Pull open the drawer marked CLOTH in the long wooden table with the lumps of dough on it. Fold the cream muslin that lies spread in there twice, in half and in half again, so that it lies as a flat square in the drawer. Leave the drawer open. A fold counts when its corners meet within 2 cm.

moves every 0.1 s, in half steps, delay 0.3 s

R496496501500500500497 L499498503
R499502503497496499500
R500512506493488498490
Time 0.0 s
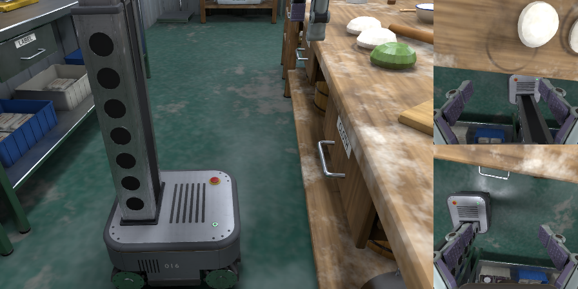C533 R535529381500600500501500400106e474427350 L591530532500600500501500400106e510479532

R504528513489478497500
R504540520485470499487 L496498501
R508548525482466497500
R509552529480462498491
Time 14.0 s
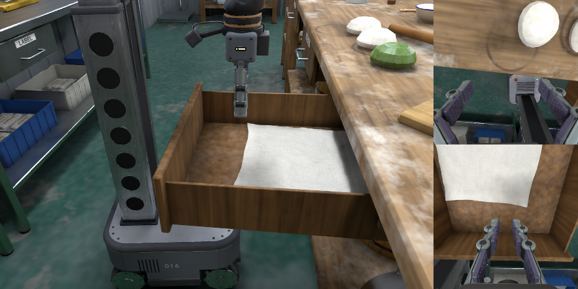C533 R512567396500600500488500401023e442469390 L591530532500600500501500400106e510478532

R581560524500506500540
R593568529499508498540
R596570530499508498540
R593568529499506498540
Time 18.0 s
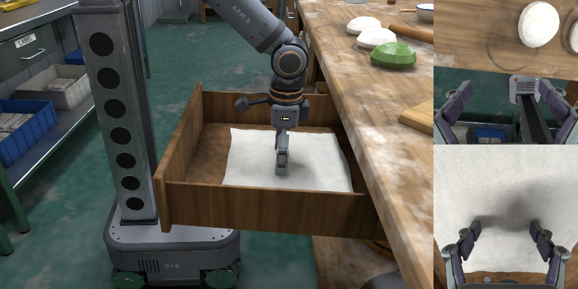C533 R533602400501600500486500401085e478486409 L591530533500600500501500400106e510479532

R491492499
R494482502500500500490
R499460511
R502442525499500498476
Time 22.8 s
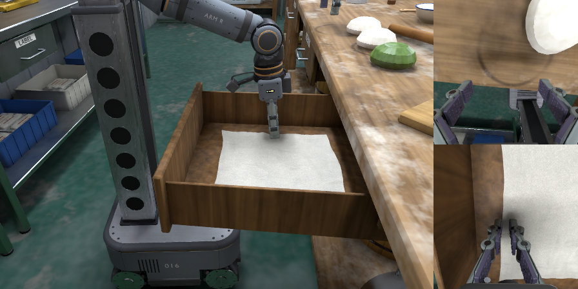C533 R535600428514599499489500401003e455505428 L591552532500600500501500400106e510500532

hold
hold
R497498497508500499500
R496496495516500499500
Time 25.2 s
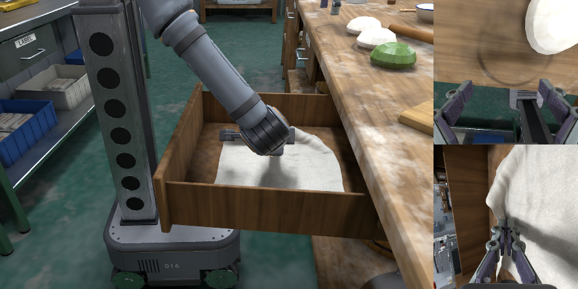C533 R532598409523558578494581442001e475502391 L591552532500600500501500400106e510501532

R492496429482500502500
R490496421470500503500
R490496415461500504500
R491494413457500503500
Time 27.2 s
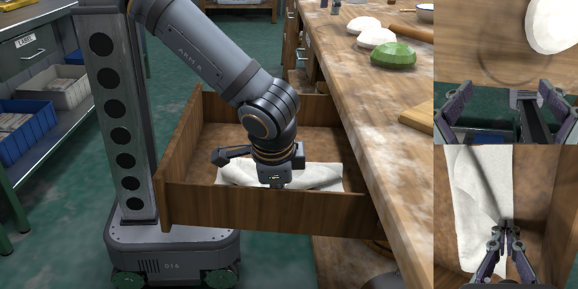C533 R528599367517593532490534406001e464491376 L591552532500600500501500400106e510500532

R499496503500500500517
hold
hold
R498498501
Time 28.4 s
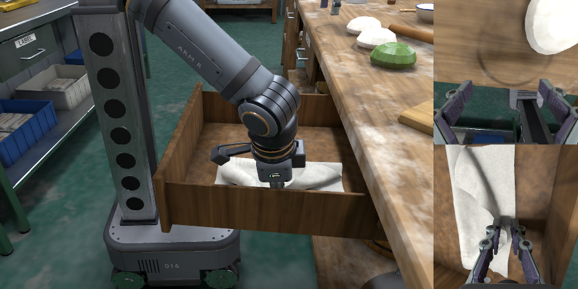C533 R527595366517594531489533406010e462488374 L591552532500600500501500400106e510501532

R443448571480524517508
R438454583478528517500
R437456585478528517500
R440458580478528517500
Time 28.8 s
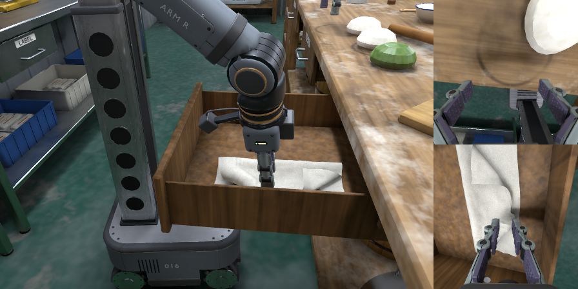C533 R520586373513597521479524405022e453475366 L591552532500600500501500400106e510500532

R443460573480526517500
R456466558483522514500
R465474543487516511500
R480486523
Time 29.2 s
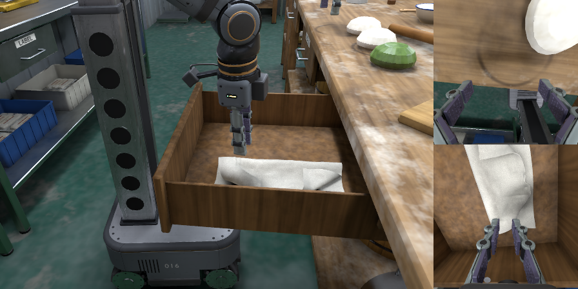C533 R510578387505600506461507408022e445472367 L591552532500600500501500400106e510500532

R491494511
R497498503501500502500
hold
hold
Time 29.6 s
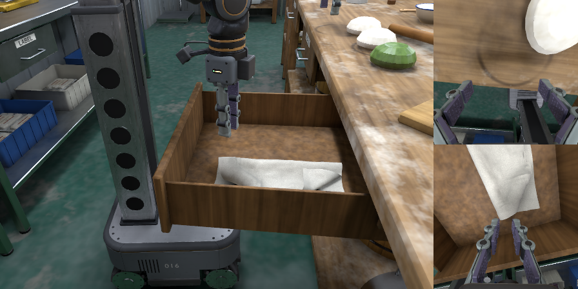C533 R505575392500600499454500411022e440474371 L591552532500600500501500400106e510500532

hold
hold
R501516489500508500500
R507538475500516500500
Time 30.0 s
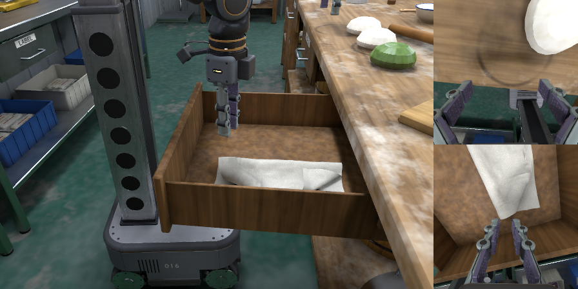C533 R505575392500600500454500411022e440474371 L591552532500600500501500400106e510500532

R512564458500526500500
R515580449500530500500
R513582454500528500500
R508574466499520498500
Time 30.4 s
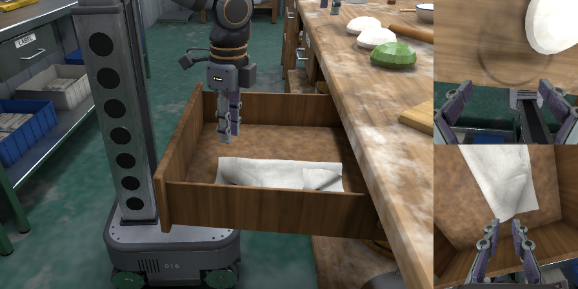C533 R507581389500600500447500415022e441478374 L591552532500600500501500400106e510500532

R503556482
R500540494497504499500
R500526500
R498518501
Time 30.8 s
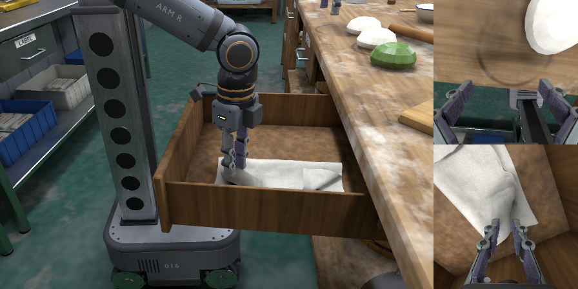C533 R508596382500600501436500423022e445487381 L591552532500600500501500400106e510500532

R498510501
R498504501
hold
hold
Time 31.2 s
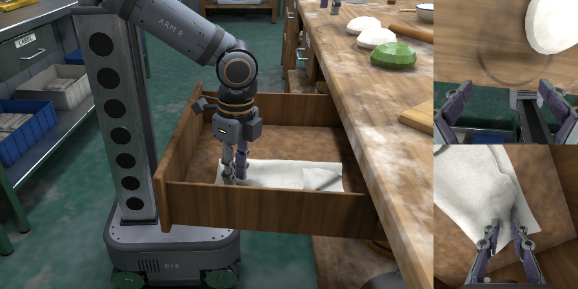C533 R508599382500600500436500423022e446490385 L591552532500600500501500400106e510500532

R499498503500500500478
hold
hold
hold
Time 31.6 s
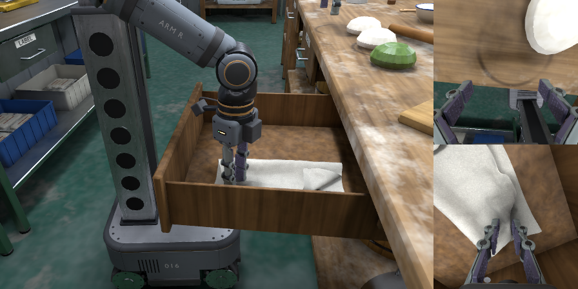C533 R508599382500600500436500423022e446491385 L591552532500600500501500400106e510500532

hold
hold
hold
hold
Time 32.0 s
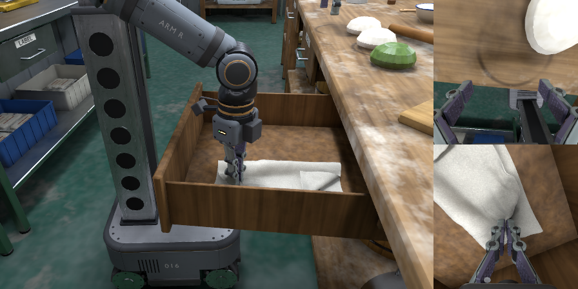C533 R509599382500600500436500423002e446491385 L591552532500600500501500400106e510500532

hold
hold
R497500499
hold
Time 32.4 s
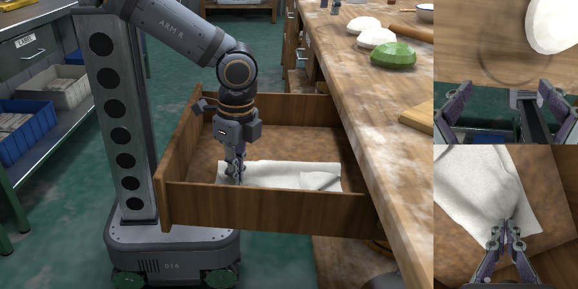C533 R509599382500600500436500423002e446491385 L591552532500600500501500400106e510500532

hold
hold
hold
R501494502495500504500
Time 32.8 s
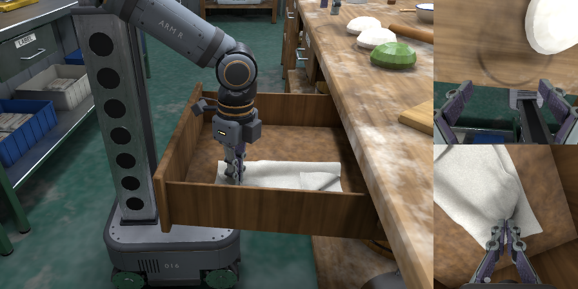C533 R508599382500600500436500423002e446491385 L591552532500600500501500400106e510500532

R504488505488500510500
R507480508480500517500
R508474512473500521500
R509472514468500525500
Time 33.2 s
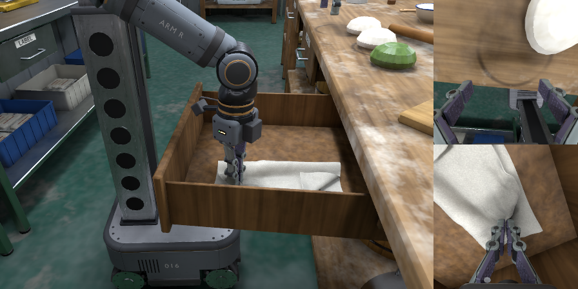C533 R509598382496600496436495423002e446491386 L591552532500600500501500400106e510500532

R512470517466500526500
R514470517466500526500
R514470519466502526500
R514474519468502525500
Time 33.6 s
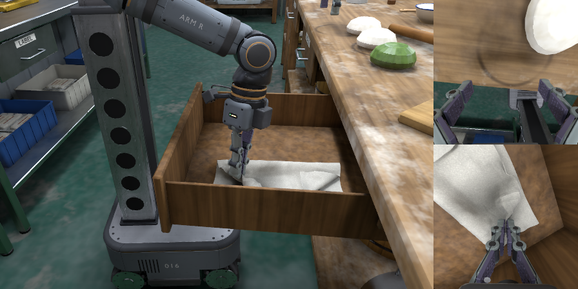C533 R511594384482596478439472426002e450498395 L591552532500600500501500400106e510500532

R512476517470500524500
R509480514475500521500
R506484511481500514500
R502490508490500507500
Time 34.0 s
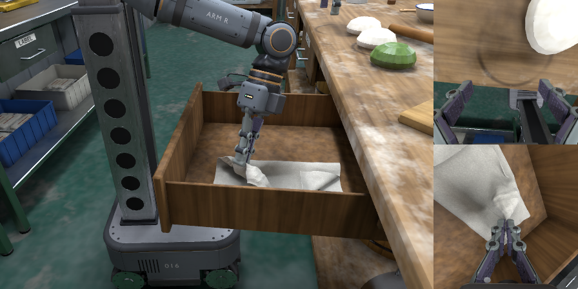C533 R513589387468586461444450434002e457505408 L591552532500600500501500400106e510501532

hold
hold
hold
hold
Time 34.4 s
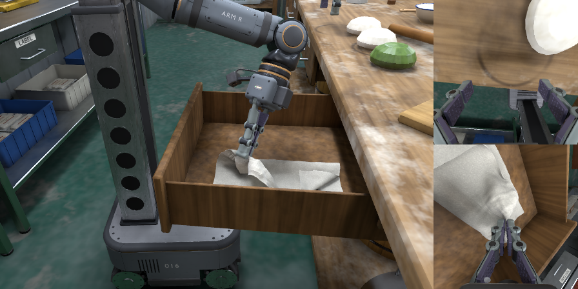C533 R514588388464582456447443437002e461507414 L591552532500600500501500400106e510501532

R502506508
R505512517499500503500
R508516525497500503500
R510514526495500504500
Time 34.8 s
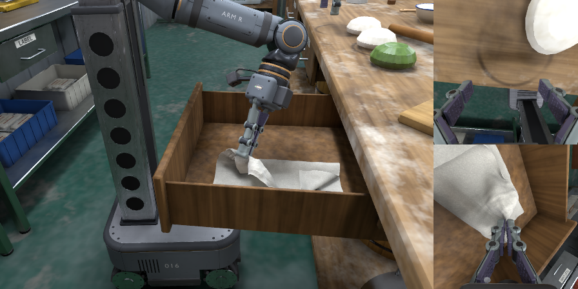C533 R514588389464582456447443437002e461507414 L591552532500600500501500400106e510501532

R509512527493500504500
R510508526492500507500
R509508529490500509500
R512508530490498509500
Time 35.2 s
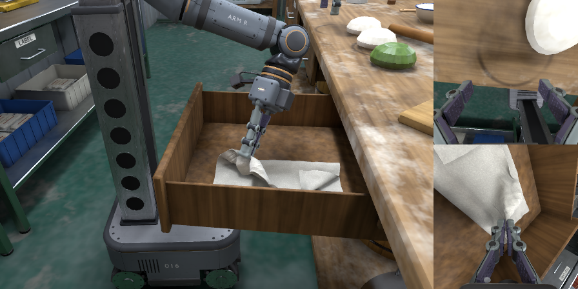C533 R516591393461580454449439439002e466508419 L591552532500600500501500400106e510501532

R509510529492498507500
R509512529
R508514525498500501500
R507514523
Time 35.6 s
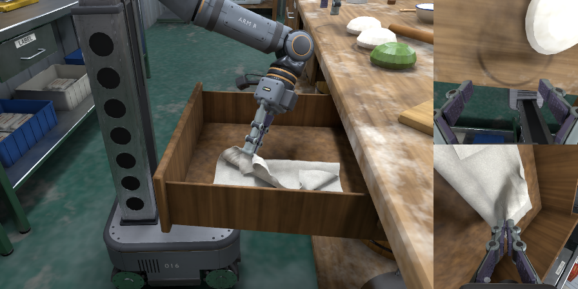C533 R518593398457575449452434442002e472509425 L591552532500600500501500400106e510501532

R504510513
R501504508
hold
hold
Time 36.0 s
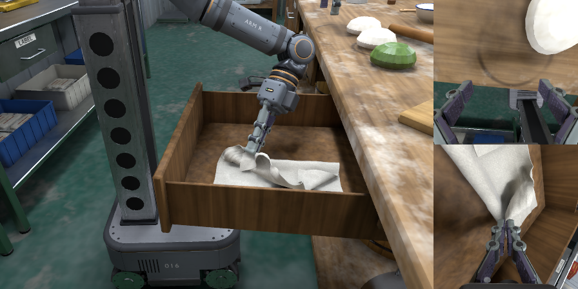C533 R520595402457574449453433443002e476509428 L591552532500600500501500400106e510501532

hold
R497498499500500500516
hold
hold
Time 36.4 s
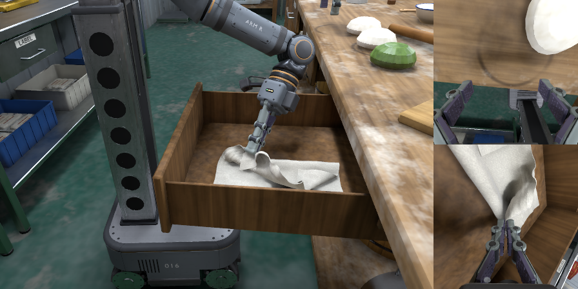C533 R520596402457574449453433443002e476509428 L591552532500600500501500400106e510501532

hold
hold
hold
R501496502
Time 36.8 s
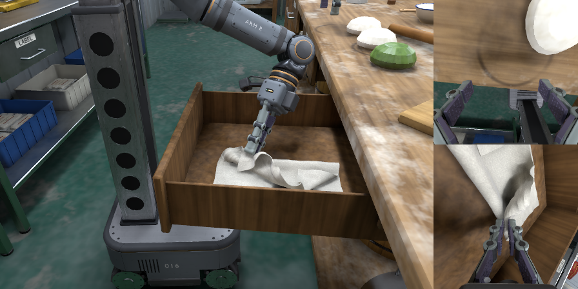C533 R520596402457574449453433443018e476509428 L591552532500600500501500400106e510501532

R507478508
R511462513501500497500
R507462510510500491503
R497476499520498483503
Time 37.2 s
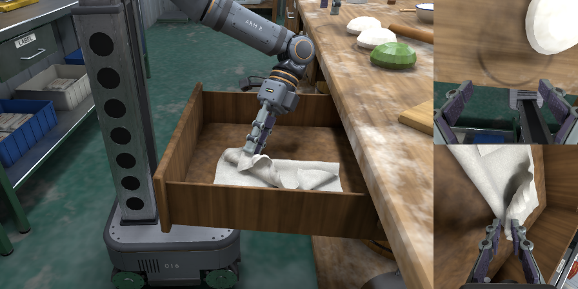C533 R520595402457574449453433443018e476509428 L591552532500600500501500400106e510501532

R489488487531498478503
R483494480534498474500
R482496476535498472500
R482496476535496472500
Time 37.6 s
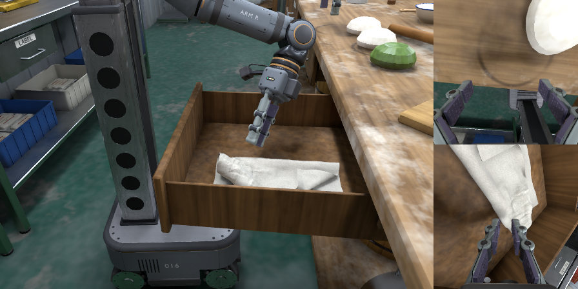C533 R521590403464583456448444436021e467508426 L591552533500600500501500400106e510501532

R482496476535496472500
R483496478535496472500
R481496479536498474500
R483494480534498474500
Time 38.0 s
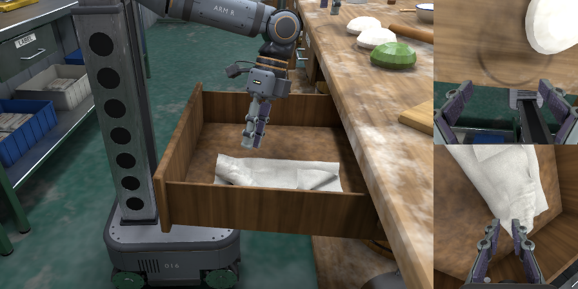C533 R518589399480595475441468425021e454504412 L591552532500600500501500400106e510500532

R486496483529498478500
R490496488520500485500
R494498494512500492500
R497498497505500496500
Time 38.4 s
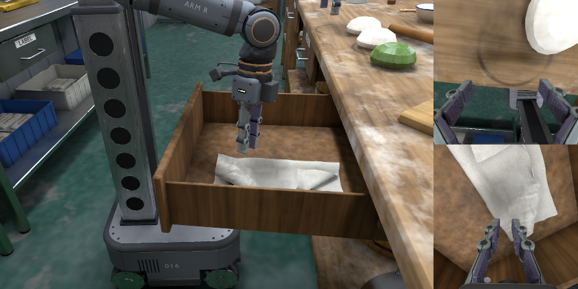C533 R515589396496600494440493420021e445495394 L591552532500600500501500400106e510500532

R497498499
hold
hold
R496500499500492500500
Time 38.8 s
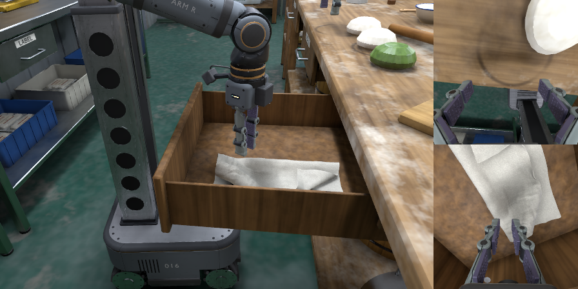C533 R514588395500600500440500420021e444492389 L591552532500600500501500400106e510500532

R495500497500482500500
R494502494500470500500
R493502492500462500500
R491502492500458500500
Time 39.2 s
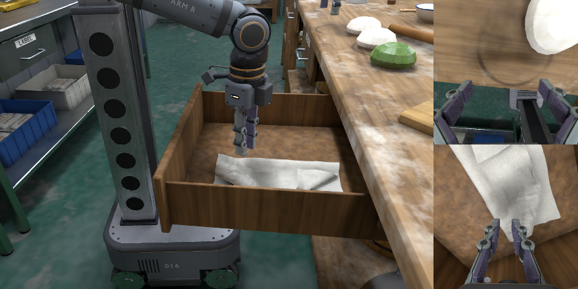C533 R514589394500600500445500416021e443492389 L591552532500600500501500400106e510500532

R491502492500456500500
R491502490499454498500
R491504490500454500503
R491504490500454500500
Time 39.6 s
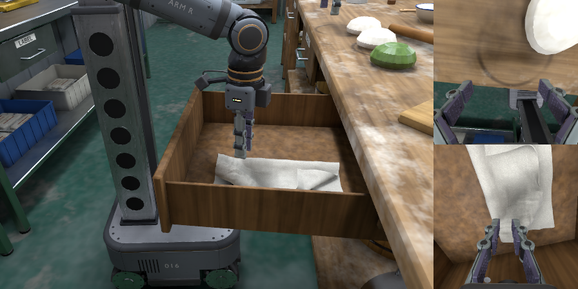C533 R513589393500600500468500405021e443491388 L591552532500600500501500400106e510500532

R491504492500456500500
R491502490500456500500
R491502490500456500500
R491502490500454500500
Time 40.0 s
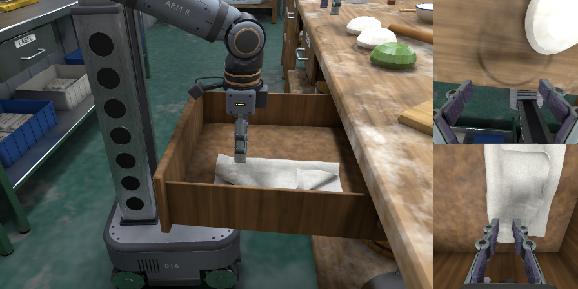C533 R512590391500600500493500400024e443490386 L591552532500600500501500400106e510500532

R491502492499454498500
R491502492499454498500
R491502492500456500503
R491502490500456500500
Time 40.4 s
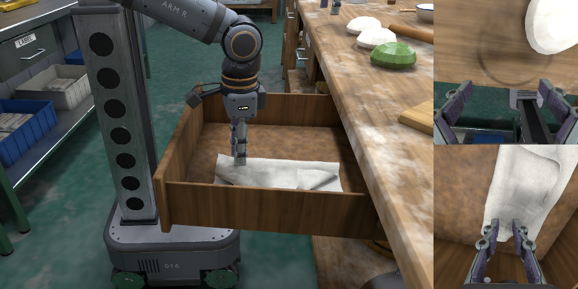C533 R510591389500600500524500403024e443489385 L591552532500600500501500400106e510500532

R493504490500456500500
R491504490500454500500
R491504492500454500500
R491502492500456500500
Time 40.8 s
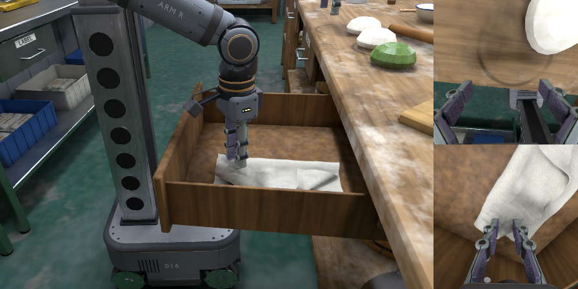C533 R509592388500600500547500412027e443488384 L591552532500600500501500400106e510500532

R491504492500456500500
R491506492500460500500
R494512494499466498500
R494520496499478498500
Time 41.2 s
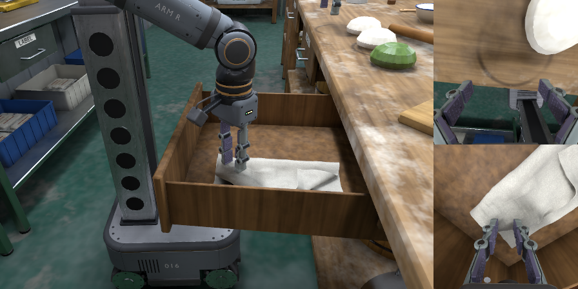C533 R508593386500600501569501428027e443487383 L591552532500600500501500400106e510500532

R497528499
R498528501
R498522501
R498512501
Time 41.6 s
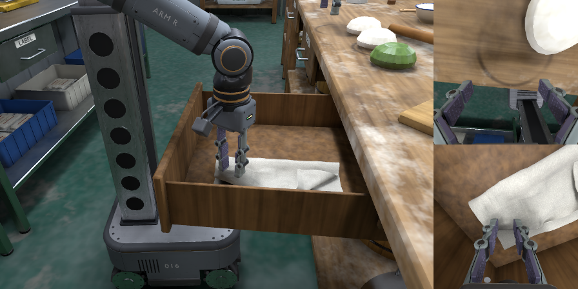C533 R507596385500600501580500440027e443488384 L591552532500600500501500400106e510500532

R498506501
hold
hold
hold
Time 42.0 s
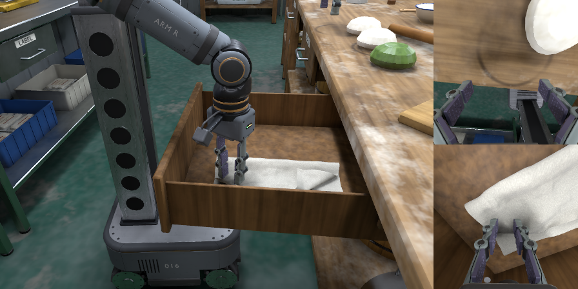C533 R507599385500600501580500440027e444490386 L591552532500600500501500400106e510500532

R498498501500500500490
R498498501500500500490
R498498501500500500490
R498498501500500500490
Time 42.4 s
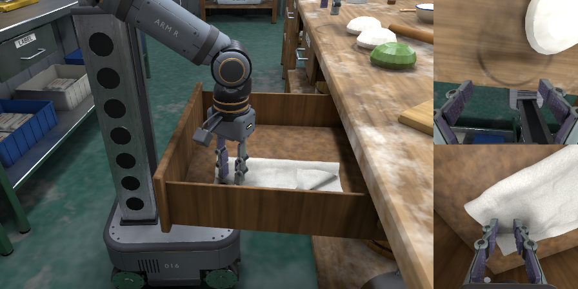C533 R507599385500600501580500440025e444491387 L591552532500600500501500400106e510500532

R500498500500500500491
R500498500500500500494
hold
hold
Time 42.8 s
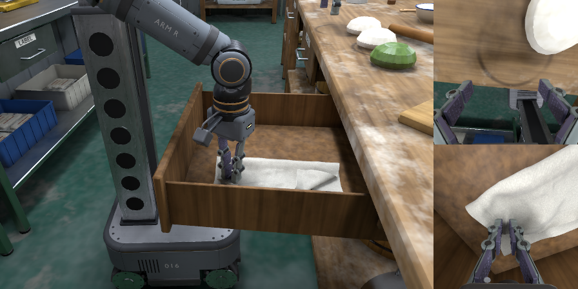C533 R507599385500600501580500440007e444490387 L591552532500600500501500400106e510500532

hold
hold
hold
hold
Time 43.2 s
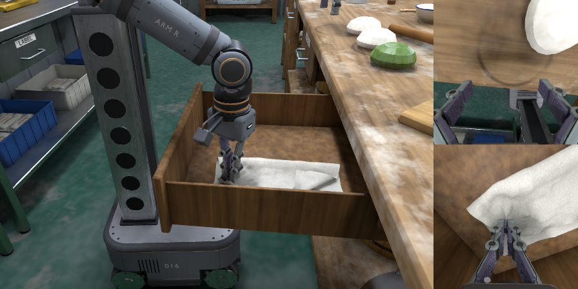C533 R507599385500600501580500440003e444490386 L591552532500600500501500400106e510500532

hold
hold
hold
hold
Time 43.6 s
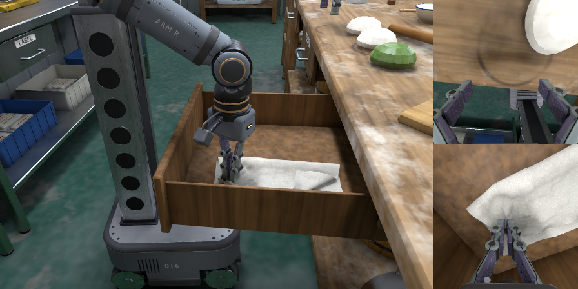C533 R507599385500600501580500440003e444490386 L591552532500600500501500400106e510500532

hold
hold
hold
hold
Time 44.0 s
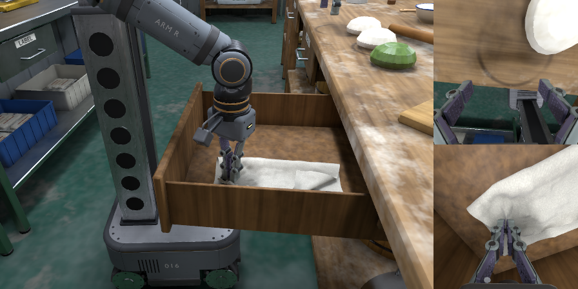C533 R507599385500600501580500440003e444490386 L591552532500600500501500400106e510500532

hold
hold
hold
hold
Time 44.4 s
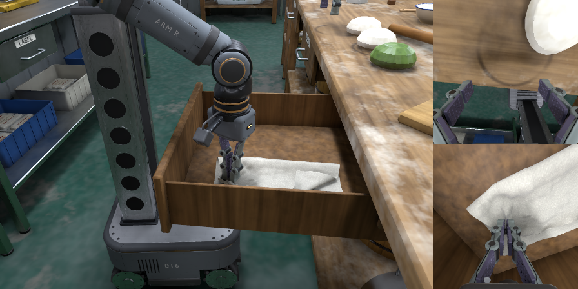C533 R507599385500600501580500440003e444490386 L591552532500600500501500400106e510500532

hold
hold
hold
hold
